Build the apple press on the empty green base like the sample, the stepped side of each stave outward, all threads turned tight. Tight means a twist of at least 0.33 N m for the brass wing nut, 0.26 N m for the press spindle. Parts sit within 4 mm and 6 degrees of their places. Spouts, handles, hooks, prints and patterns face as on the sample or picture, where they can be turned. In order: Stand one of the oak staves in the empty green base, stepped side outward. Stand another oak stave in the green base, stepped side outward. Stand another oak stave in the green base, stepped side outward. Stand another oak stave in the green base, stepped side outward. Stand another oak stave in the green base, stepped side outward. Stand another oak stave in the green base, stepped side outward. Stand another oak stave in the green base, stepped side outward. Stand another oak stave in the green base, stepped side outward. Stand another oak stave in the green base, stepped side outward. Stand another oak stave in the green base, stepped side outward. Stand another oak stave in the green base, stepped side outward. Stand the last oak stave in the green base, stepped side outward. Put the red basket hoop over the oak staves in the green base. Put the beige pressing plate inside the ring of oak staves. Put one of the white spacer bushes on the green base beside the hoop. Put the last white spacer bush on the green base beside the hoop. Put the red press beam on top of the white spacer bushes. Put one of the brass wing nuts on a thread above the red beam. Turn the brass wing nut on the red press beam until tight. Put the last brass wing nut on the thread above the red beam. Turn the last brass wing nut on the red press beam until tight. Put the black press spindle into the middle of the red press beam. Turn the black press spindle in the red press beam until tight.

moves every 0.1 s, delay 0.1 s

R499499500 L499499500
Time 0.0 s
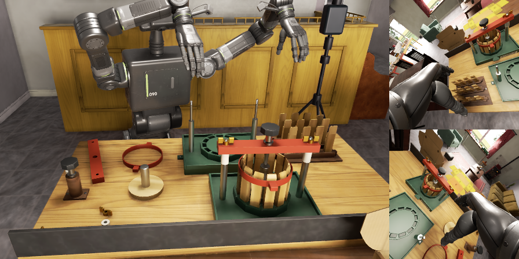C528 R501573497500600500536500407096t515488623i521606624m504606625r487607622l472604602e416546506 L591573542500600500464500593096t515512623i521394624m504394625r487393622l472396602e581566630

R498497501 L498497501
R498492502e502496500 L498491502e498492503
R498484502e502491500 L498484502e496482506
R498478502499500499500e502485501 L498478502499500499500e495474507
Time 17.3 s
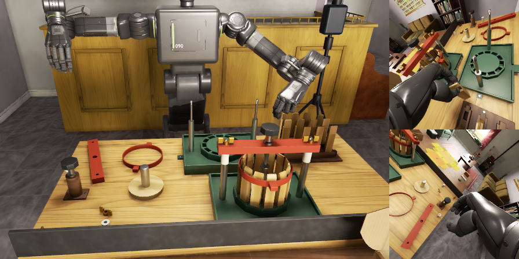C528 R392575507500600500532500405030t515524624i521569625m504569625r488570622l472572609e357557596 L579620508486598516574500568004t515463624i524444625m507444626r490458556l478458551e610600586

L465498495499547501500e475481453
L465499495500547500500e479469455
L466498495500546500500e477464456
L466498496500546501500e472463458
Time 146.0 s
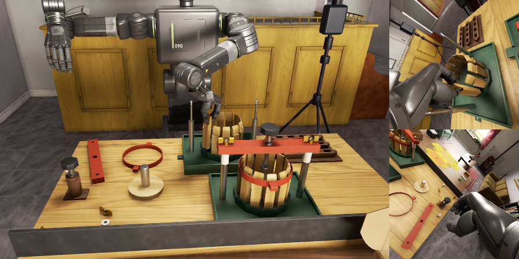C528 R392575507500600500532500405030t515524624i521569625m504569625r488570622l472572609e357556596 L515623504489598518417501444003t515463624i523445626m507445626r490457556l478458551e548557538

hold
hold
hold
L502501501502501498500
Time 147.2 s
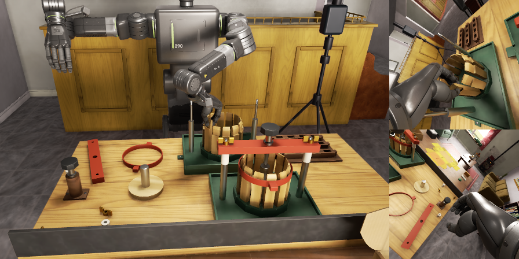C528 R392575507500600500532500405030t515524624i521569625m504569625r488570622l472572609e357557596 L516627505492597521416505445003t515463624i523445626m507445626r490457556l478458551e545559538

hold
L501499501
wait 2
L501504501t501486496m499508496
L501509501e497512500
L501511501e498514501
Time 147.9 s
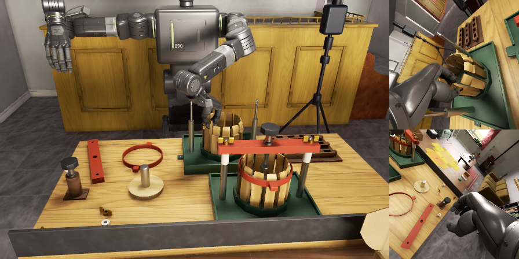C528 R392575507500600500532500405030t515524624i521569625m504569625r488570622l472572609e357557596 L516628505492597521416505445003t515463624i523445626m506445626r490457556l478458551e545560538

L501508502t501489496i499506498m500506497e498512500
L501504502t500496499i500502499m500502499e498505500
Lt500501500i500499500m500499500
Lt500501500m500499500
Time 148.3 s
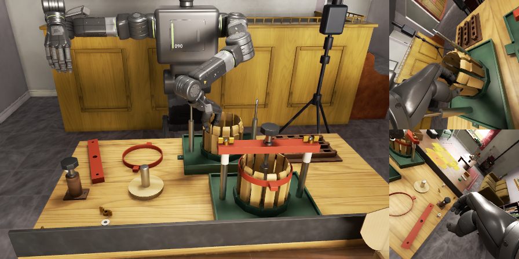C528 R392575507500600500532500405030t515524624i521569625m504569625r488570622l472572609e357557596 L516632505492597521416505445004t515464624i524445626m507445626r490457556l478458551e545564538

Lt500502500i500498500m500498500
Lt500502500i500497500m500498500
Lt500505500i500493500m500493500r500501501l500501501
L501499501r500501502l500500503
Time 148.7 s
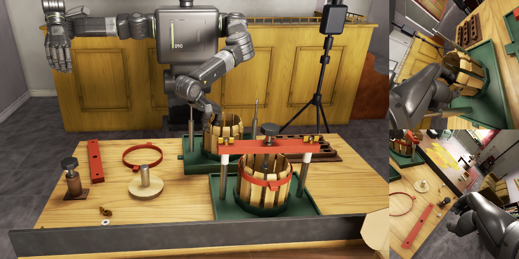C528 R392575507500600500532500405030t515524624i521569625m504569625r488570622l472572609e357557596 L516632505492597521416505445010t514467625i524441626m507442626r490457556l478458551e545564538

Lr500502506l501502505
Lr500501504l500501503
Lr500503504
Lr500502503l501501503
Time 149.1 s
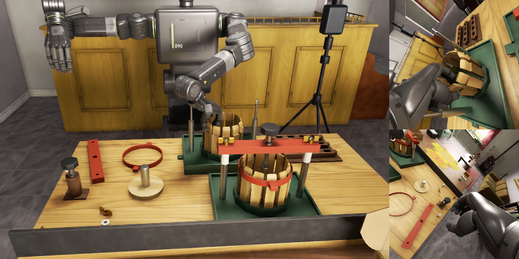C528 R392575507500600500532500405030t515524624i521569625m504569625r488570622l472572609e357557596 L516632505492598521416505445019t514470625i524436626m507436626r490459561l478460556e545564538

L501497501r500501503
L501489501
L501480501r500499501l500500502e501485499
L504471502500502500500r500499501e504474499
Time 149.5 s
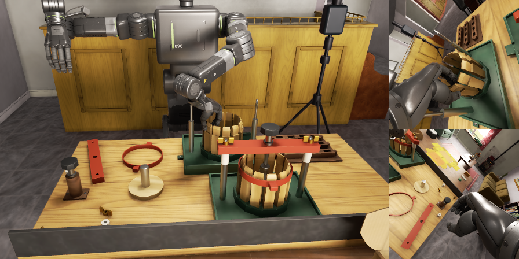C528 R392575507500600500532500405030t515524624i521569625m504569625r488570622l472572609e357557596 L516630505492597521416505445019t515471625i524436626m507436626r490461564l479461558e545563538

Re501500500 L508466502499504500500r500499501e506467500
L516465504499509500500r500500501e515463501
L526466505499515499500e524463504
L540470508498524499500e539462508
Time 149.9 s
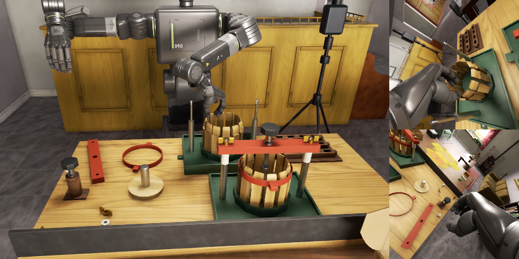C528 R392575507500600500532500405030t515524624i521569625m504569625r488570622l472572609e357557596 L520617505494598520412505453019t515471625i524436626m507436626r490460565l479461560e549551538

L552474510497531500500
L558475512497535500500
L559476512497536500500
L559476512497537501500
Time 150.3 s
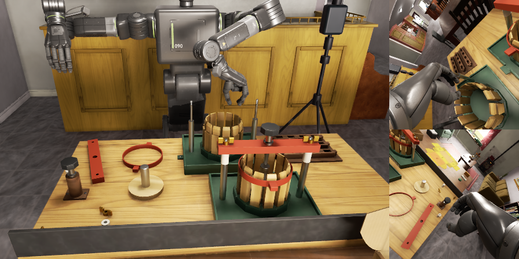C528 R392575507500600500532500405030t515524624i521569625m504569625r488570622l472572609e357557596 L541606509503599516400504496019t515471625i524436626m507436626r490460566l479461560e570535543

L559476512497536501500e565476544
L559476512498536501500e566483554
L560476513498536501500e568494564
L560476513498536502500e567508574
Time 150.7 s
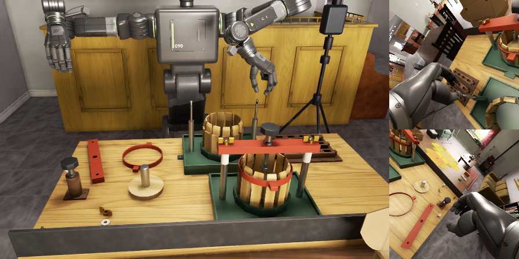C528 R392575507500600500532500405030t515524624i521569625m504569625r488570622l472572609e357557596 L566596513508599509411503546019t515471625i524436626m507436626r490460566l479461560e598526562

L561475512498537503500e563521583
L561477512499536503500e552534584
L561477512499536503500
L559478511499535503500
